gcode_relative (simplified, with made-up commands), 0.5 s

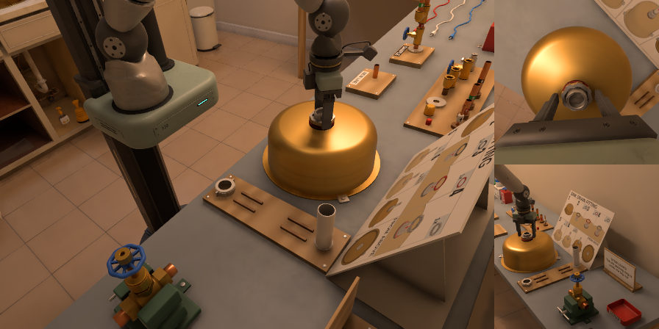R 476 193 136, 0 0 -100, 67 -74 0, 70. Camera 790 -402 584, -52 53 -67, 77 63 -10

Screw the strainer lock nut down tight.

G91 G1 X-0.2 Y-0.2 Z-0.4 A-0.2 B0.0 C63.1 S69.7
